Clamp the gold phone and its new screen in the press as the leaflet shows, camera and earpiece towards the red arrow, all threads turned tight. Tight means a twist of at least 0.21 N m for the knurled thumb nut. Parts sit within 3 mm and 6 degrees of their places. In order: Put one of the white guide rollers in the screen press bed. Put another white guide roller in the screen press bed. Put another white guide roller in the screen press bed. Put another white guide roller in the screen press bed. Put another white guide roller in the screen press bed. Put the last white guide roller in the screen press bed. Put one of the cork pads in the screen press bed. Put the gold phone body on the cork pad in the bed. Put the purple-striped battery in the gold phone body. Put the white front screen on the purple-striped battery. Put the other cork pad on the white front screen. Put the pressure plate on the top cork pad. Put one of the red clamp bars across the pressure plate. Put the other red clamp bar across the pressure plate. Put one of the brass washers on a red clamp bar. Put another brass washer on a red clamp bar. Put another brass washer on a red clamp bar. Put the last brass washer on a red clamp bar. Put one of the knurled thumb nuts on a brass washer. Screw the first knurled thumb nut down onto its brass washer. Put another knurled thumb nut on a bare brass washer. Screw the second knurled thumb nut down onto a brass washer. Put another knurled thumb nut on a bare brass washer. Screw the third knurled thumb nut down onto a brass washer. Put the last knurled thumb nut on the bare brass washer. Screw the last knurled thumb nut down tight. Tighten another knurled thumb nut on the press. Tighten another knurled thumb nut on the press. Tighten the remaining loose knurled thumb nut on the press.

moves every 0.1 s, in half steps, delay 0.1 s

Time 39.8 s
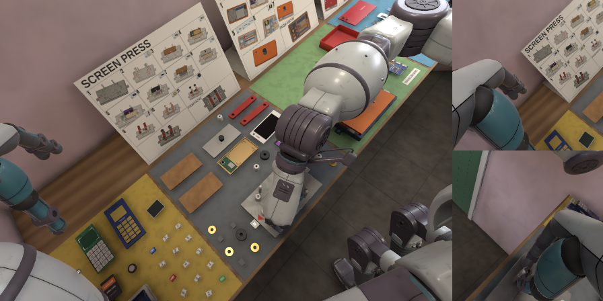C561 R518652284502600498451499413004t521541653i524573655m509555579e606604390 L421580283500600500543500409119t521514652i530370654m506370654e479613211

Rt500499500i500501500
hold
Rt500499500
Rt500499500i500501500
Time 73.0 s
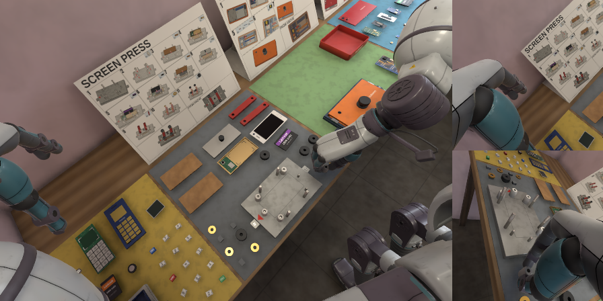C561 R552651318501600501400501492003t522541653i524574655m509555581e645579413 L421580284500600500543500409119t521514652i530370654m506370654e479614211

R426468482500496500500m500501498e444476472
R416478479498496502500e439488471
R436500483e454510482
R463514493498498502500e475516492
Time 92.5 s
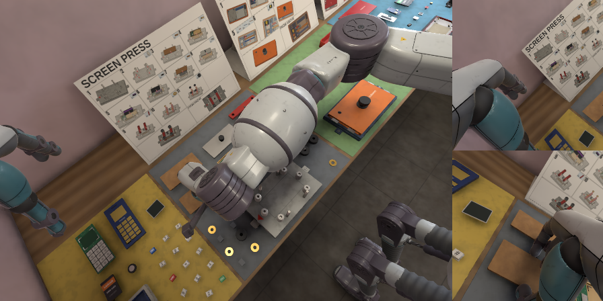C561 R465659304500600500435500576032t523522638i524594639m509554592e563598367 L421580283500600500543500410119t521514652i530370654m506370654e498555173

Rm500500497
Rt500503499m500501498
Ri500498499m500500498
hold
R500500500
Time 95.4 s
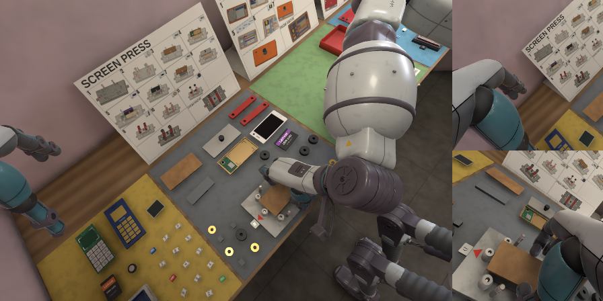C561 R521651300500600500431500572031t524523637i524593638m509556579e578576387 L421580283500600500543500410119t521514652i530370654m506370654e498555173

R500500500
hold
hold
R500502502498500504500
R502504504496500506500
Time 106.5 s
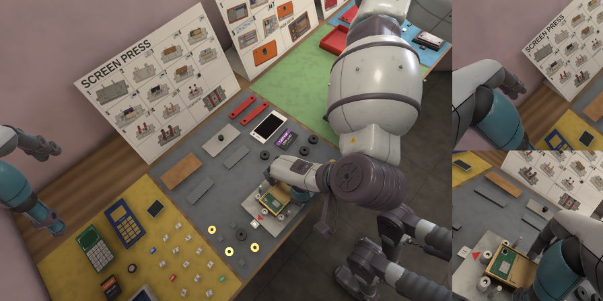C561 R521649301497600499431499572034t521520653i521593655m509555578e579573388 L421580283500600500543500410119t521514652i530370654m506370654e498555173

R500510500
R500510500
R500512500
R500512500
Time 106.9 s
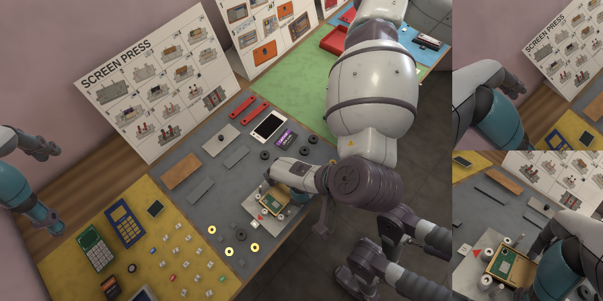C561 R521652301497600499431499572034t521520653i521593655m509555578e579575388 L421580283500600500543500410119t521514652i530370654m506370654e498555173

R500512500
R500508500
R500500500
hold
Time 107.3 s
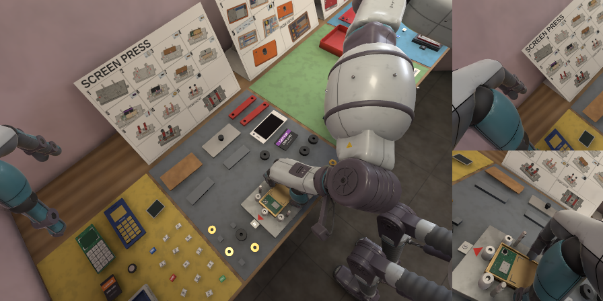C561 R521653301497600499431499572034t521521653i521593655m509555578e579576388 L421580283500600500543500410119t521514652i530370654m506370654e498555173

hold
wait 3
Rt501511499i501490499
Rt500503500i500497500
Rt500499500i500501500
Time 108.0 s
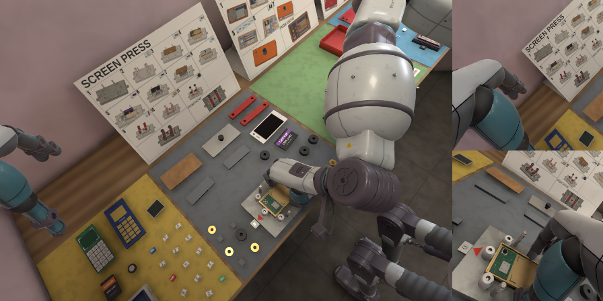C561 R521653301497600499431499572034t521521653i521594655m509555578e579576388 L421580283500600500543500410119t521514652i530370654m506370654e498555173

hold
Rt500499500i500501500
Rt500499500
Rt500497500i500503500
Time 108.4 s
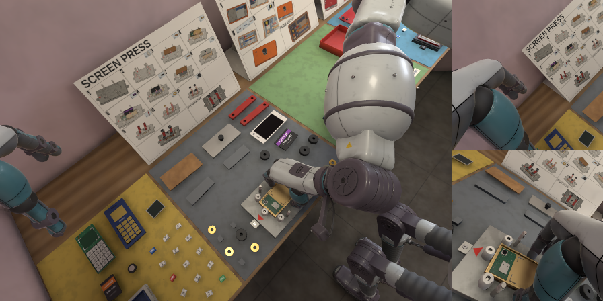C561 R521653301497600499431499572037t521518653i521596655m509555578e579576388 L421580283500600500543500410119t521514652i530370654m506370654e498555173

Rt500496500i500504500
hold
hold
R500496500t500504500i500497500m500499515
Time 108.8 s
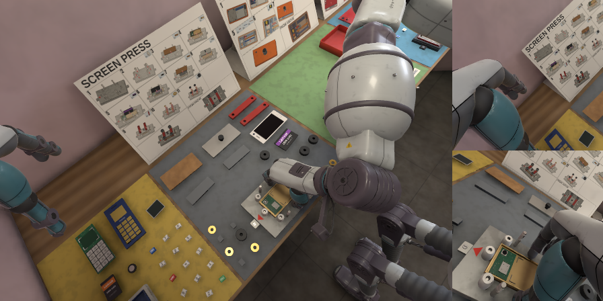C561 R521653301497600499431499572042t521515653i521599655m509555578e579576388 L421580283500600500543500410119t521514652i530370654m506370654e498555173

R500480500t500508500i500493500
R502458502502496500500t501511500i501490500
R507436509502478500500t501510500i501494500
R514430523500458498500t500503500i501495500e562452553
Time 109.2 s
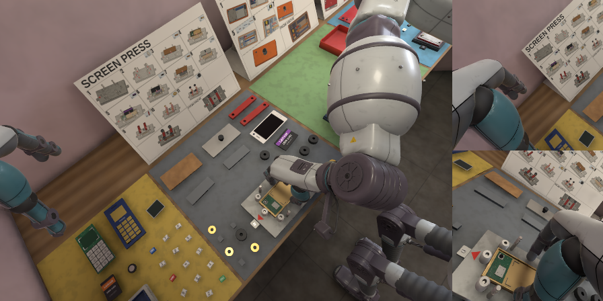C561 R521647301497600500429498570029t521524653i522591655m509554593e580574388 L421580283500600500543500410119t521514652i530370654m506370654e498555173

R532448552500446498500t500503500e601466588
R548476578500442498500i500495499e633492610
R560506594500448498500t501508499i501490498m500500497e649516613
R562528597498454498500t500501500i499500500m499500500e655534602 Le500502500
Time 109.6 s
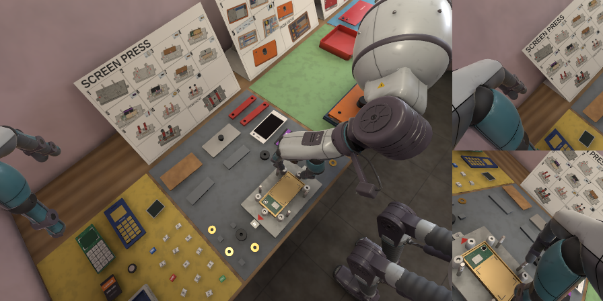C561 R530639316499600501406499535020t522529653i523584654m509554592e606568409 L421580283500600500543500410119t521514652i530370654m506370654e497555173

R559538592498458498500i500503501m500500501e655540586
R553540580500462498500i499505501e642536567
R536534553500466498500
R518526529498472500500
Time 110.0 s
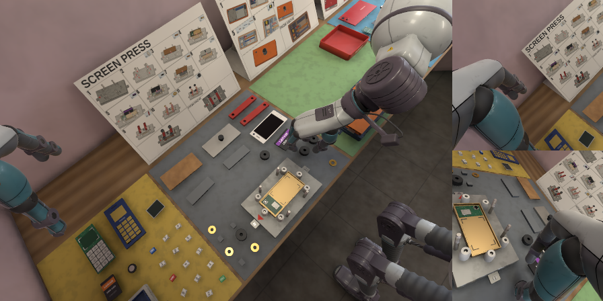C561 R540646331500600501401500511022t522529653i522587655m509554593e629574422 L421580283500600500543501410119t521514652i530370654m506370654e497555173

R507518511498482500500
hold
hold
hold
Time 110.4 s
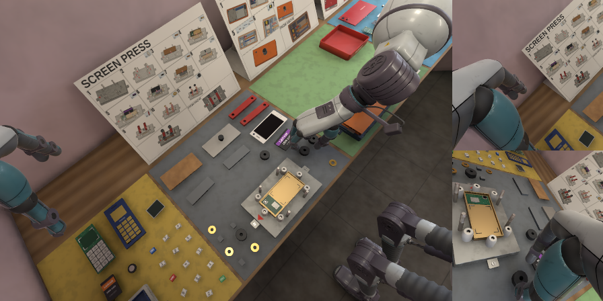C561 R542649333500600500400500500022t522529653i522587655m509554593e638577425 L421580283500600500543500410119t521514652i530370654m506370654e498555173

R502514504500502498500
R502530506
R500536506502502498500
R500532502
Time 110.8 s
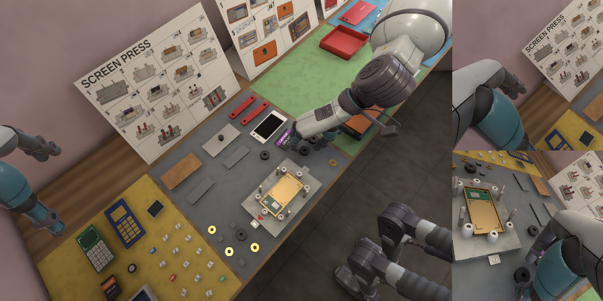C561 R542652334501600500400501501022t522529653i522587655m509554593e638579425 L421580283500600500543500410119t521514652i530370654m506370654e498554173

R500520500
hold
hold
Rt500503500i501497500
Rt500506500i501494500
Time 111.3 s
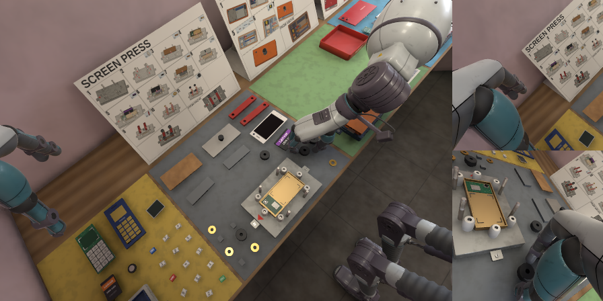C561 R542656334501600501400501501022t522529653i522587655m509554593e637582425 L421580283500600500543500410119t521514652i530370654m506370654e498554173

Rt500506500i501494500
Rt500505500i501494500
Rt499504500i500495500
Rt500502499i500497499m500500499
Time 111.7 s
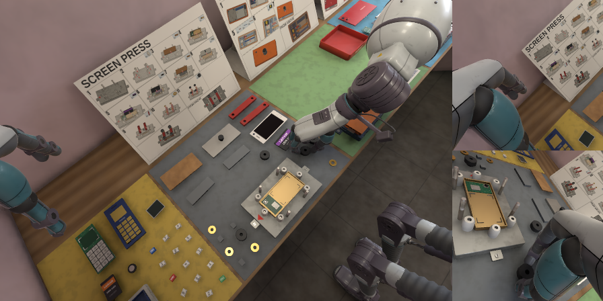C561 R542656334501600501400501501014t522534654i523581655m509554593e637582425 L421580283500600500543500410119t521514652i530370654m506370654e498554173

Rt500505498i500494498m500500497
Rt501509497i501491497m500499496
Rm500499496
Rt501509498m500500496
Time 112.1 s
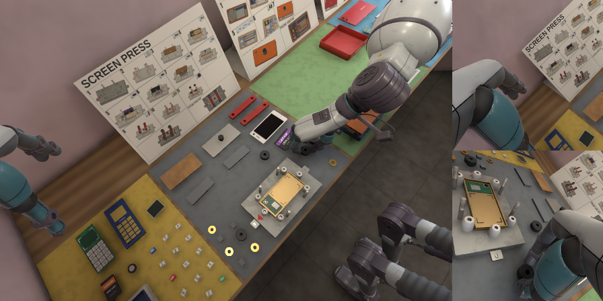C561 R542656334501600501400501501012t521535653i523579655m509554590e637582425 L421580283500600500543500410119t521514652i530370654m506370654e498554173

Rm500500496
Rm500500496
Rm500500496
R500498500
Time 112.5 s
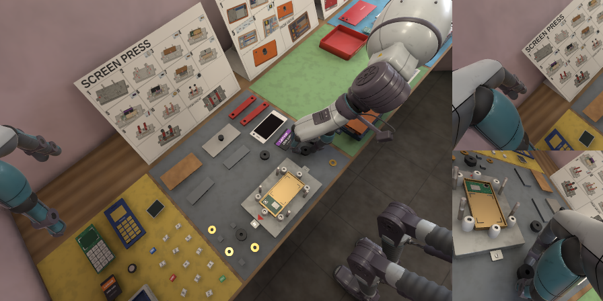C561 R542656334501600501400501501012t521535653i523579655m509554585e637582425 L421580283500600500543500410119t521514652i530370654m506370654e498554173

R506482496m500500496e502480500
R513468489
R528474476500498500500
R538494469m500501498
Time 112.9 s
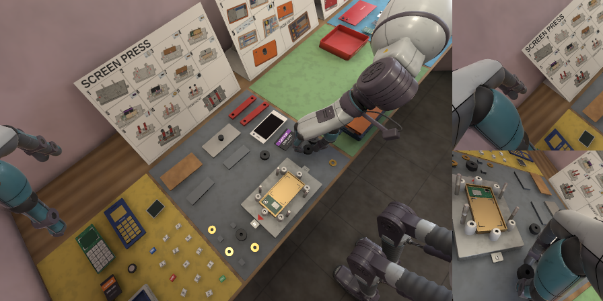C561 R544652333501600501400501501012t521535653i523580655m509554581e638579425 L421580283500600500543500410119t521514652i530370654m506370654e497555173

R528516478500498500500
R511528491e496516500
R504524498
R500510500
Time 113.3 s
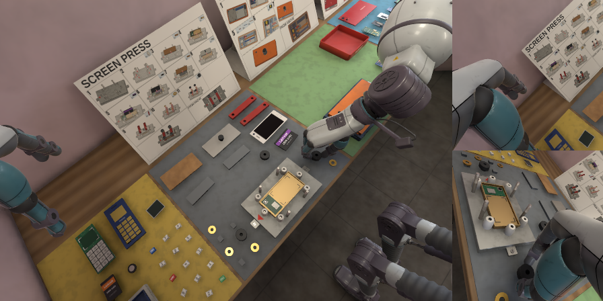C561 R549655329501600501400501500012t521535653i523580655m509555579e637581425 L421580283500600500543500410119t521514652i530370654m506370654e498554173

hold
hold
Rt501507499i501494499
Rt500502500i500498500
Rt500499500i500501500
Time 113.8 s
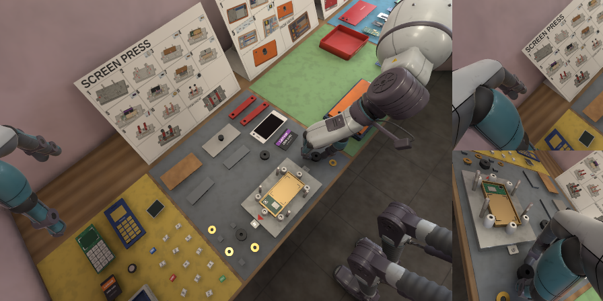C561 R549656329501600501400501500013t521535653i523580655m509555579e637582425 L421580283500600500543500410119t521514652i530370654m506370654e498554173

hold
Rt500499500
Rt500499500i500501500
Rt500497500i499503500
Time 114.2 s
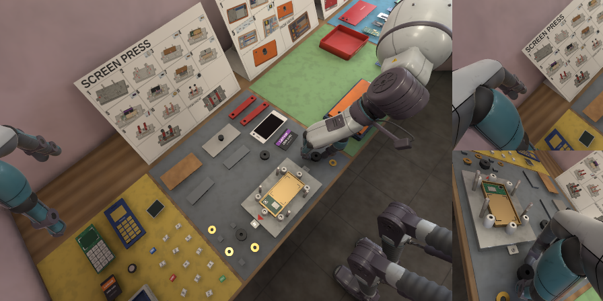C561 R549656329501600501400501500015t521533653i523581655m509555579e637582425 L421580283500600500543500410119t521514652i530370654m506370654e498554173

Rt500496500i499504500
Ri499504500m500499503
Ri500503500m500500507
Rm500500507
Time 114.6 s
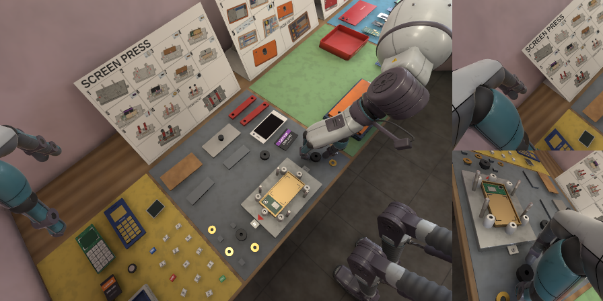C561 R549656329501600501400501500021t521529653i522586655m509554582e637582425 L421580283500600500543500410119t521514652i530370654m506370654e498554173

Ri500501500m500500508
R500496500m499500507
R500482500m500499504
R500462500m500500503
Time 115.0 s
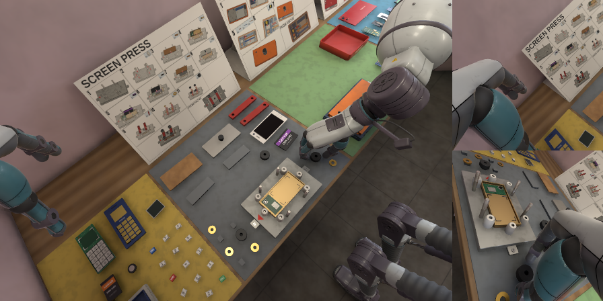C561 R549654329501600501400501500022t521529653i522587655m509554591e637581425 L421580283500600500543500410119t521514652i530370654m506370654e498554173

R500442500e508454497
R500430500e510444495
R500436500e507448493
R500454500e506466494
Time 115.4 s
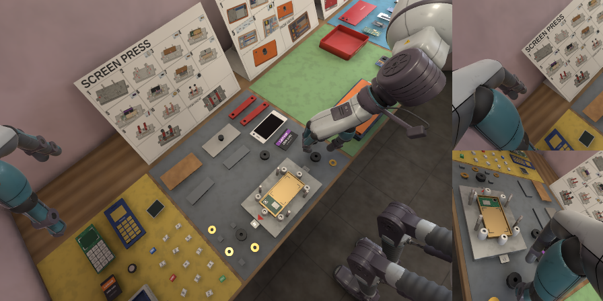C561 R549643329500600501400500500022t521529653i522587655m509554592e639573424 L421580283500600500543500410119t521514652i530370654m506370654e498555173

R500476500500502498500
hold
hold
hold
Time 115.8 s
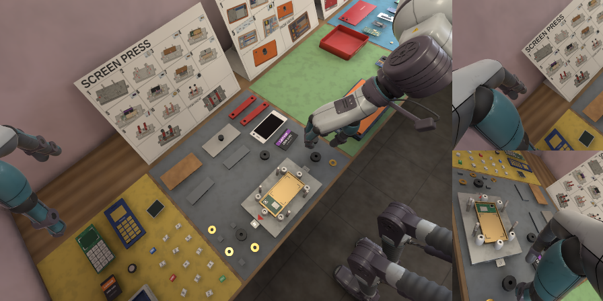C561 R549638329501600501400501501022t521529653i522587655m509554593e639569424 L421580283500600500543500410119t521514652i530370654m506370654e498554173

hold
Rt500495501i499506501
Rt500482503i498520502
Rt501471502i499533500
Rt501468499i500533497
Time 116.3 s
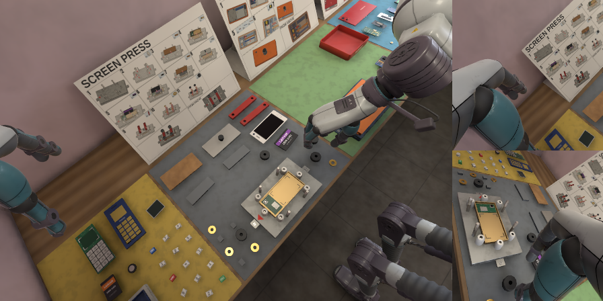C561 R549638329501600501400501501041t521517655i521602657m509554593e639569424 L421580283500600500543500410119t521514652i530370654m506370654e498554173

Rt501475496i501521496
hold
hold
hold
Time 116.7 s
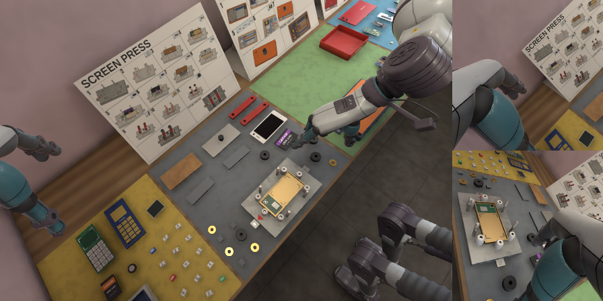C561 R549638329501600501400501501084t522488652i522629653m509554593e639569424 L421580283500600500543500410119t521514652i530370654m506370654e498554173

R491498509500522500500t500501500i500498500
R481500516500542502500t500505501i500495501
R474508520500544502500t500508501i500493501e461496489
R472516524502534500500t500510501i500491501
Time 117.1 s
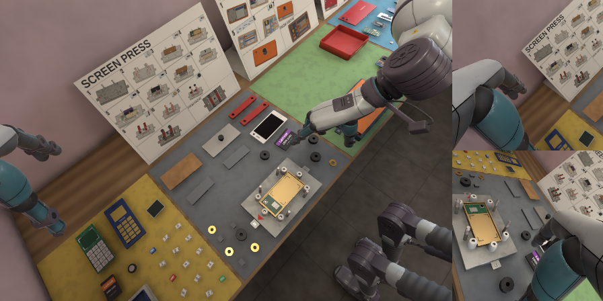C561 R546638331501600500402501519079t522490653i522625654m509554593e634569422 L421580283500600500543500410119t521514652i530370654m506370654e498554173

R472520524502526500500t500510500i500490501
R472522524502522500500t499510500i499490500
R474524524502520500500t499510500i499490500
R474522522502518502500t500510500i500490499
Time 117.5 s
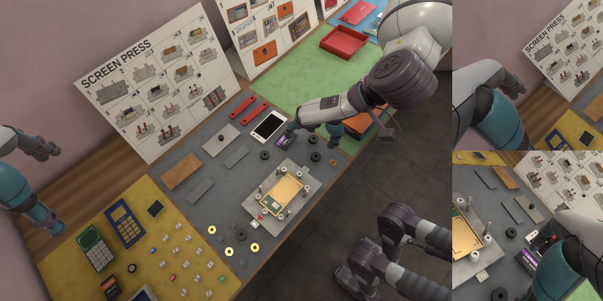C561 R541642335501600500407501536062t522502653i521614655m509554593e630570421 L421580283500600500543500410119t521514652i530370654m506370654e498554173

R474522522500520502500t501510496i501489493e482510495
R474524522500522502500t501510489i502489487
R474524522502524502500t502510484i503491483
R474524522502526500500t501507486i501497492
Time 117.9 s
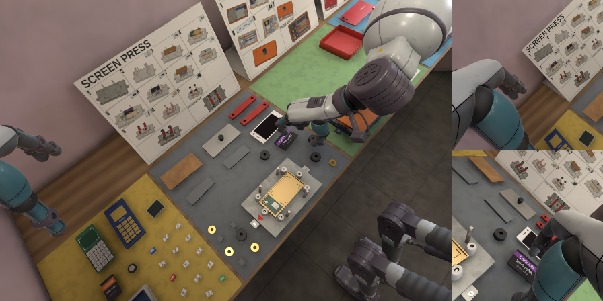C561 R535647341500600500414500551038t523518646i523596644m509554593e624574420 L421580283500600500543500410119t521514652i530370654m506370654e498554173

R474522522500526500500t501505490i501497494
R478520520500522500500t501504495i501497497
R487512511502514502500
hold
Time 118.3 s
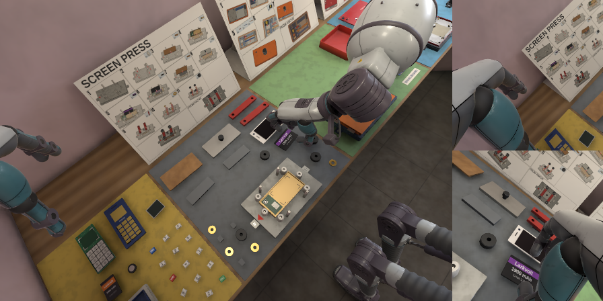C561 R530651345501600500423501564029t524524634i524592636m509554593e620577418 L421580283500600500543500410119t521514652i530370654m506370654e498554173

hold
hold
R500516502e500504502
R500532504498500498500e502512504
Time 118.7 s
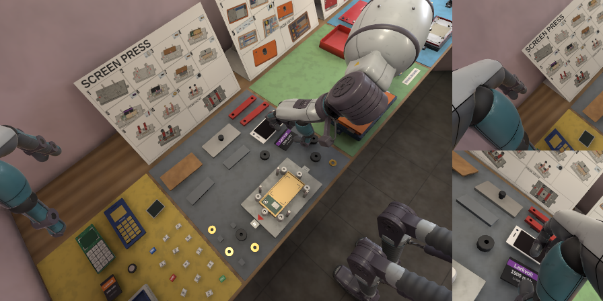C561 R530652345500600501424499566027t525526633i525591635m509554593e619577418 L421580283500600500543500410119t521514652i530370654m506370654e498554173

R500538504e498520500
R500532502e498518500
R502520500
hold
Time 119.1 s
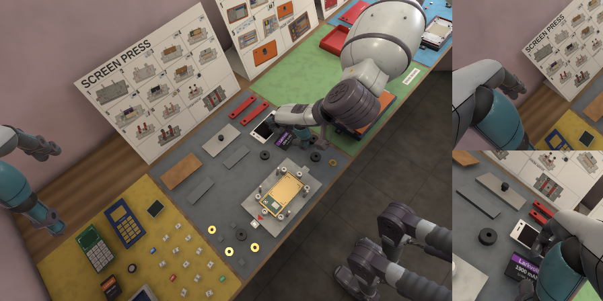C561 R530659345501600500425501566027t525526633i525591635m509554593e619581418 L421580283500600500543500410119t521514652i530370654m506370654e498554173

R500500500
Rt500502500i500499500
Rt499505500i500495500
hold
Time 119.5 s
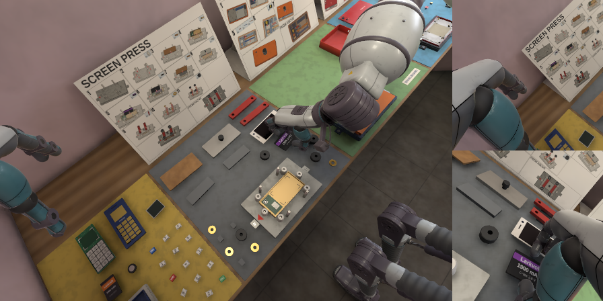C561 R530659345501600500425501566026t525527633i525590635m509554593e619581418 L421580283500600500543500410119t521514652i530370654m506370654e498554173

Rt500504500i501495500
Rt500498500i500499500
Rt500500499i500498499m500500499
Rt500503498i500496498m500500496
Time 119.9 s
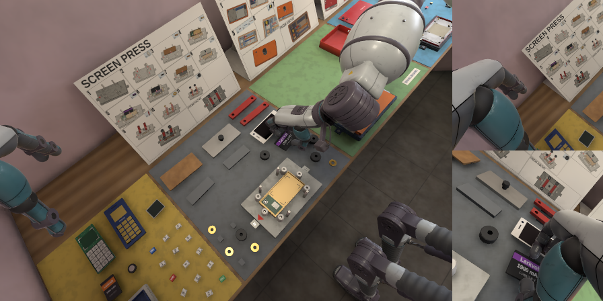C561 R530659345501600500425501566022t524528633i525587635m509554592e619581418 L421580283500600500543500410119t521514652i530370654m506370654e498554173

Rt501506498i501494498
Rt501505499m500500496
Rm500500496
Rm500500496
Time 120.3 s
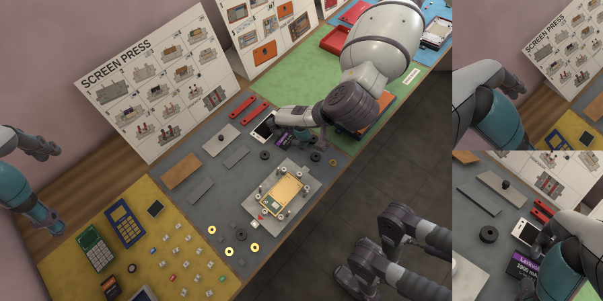C561 R530659345501600500424501566022t525529633i525587635m509554587e619581418 L421580283500600500543500410119t521514652i530370654m506370654e498554173

Rm500500496
hold
R500498500m500500496
R500482500
